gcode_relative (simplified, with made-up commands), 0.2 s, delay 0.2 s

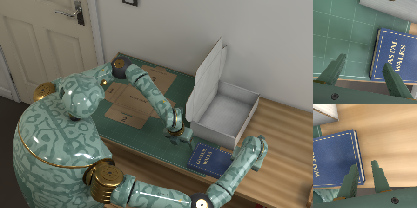R 632 -342 887, 10 28 -96, 55 -82 -18, 26. L 506 -130 894, 28 -3 -96, 47 -87 17, 70. Base. Camera -149 -985 2269, 36 59 -72, 84 -55 -2

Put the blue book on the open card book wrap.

T1 G91 G1 X0.6 Y-0.3 Z0.0 A0.1 B-0.2 C0.1 S0.0
T2 G91 G1 X0.9 Y-0.2 Z-0.2 A0.1 B-0.1 C0.1 S0.0
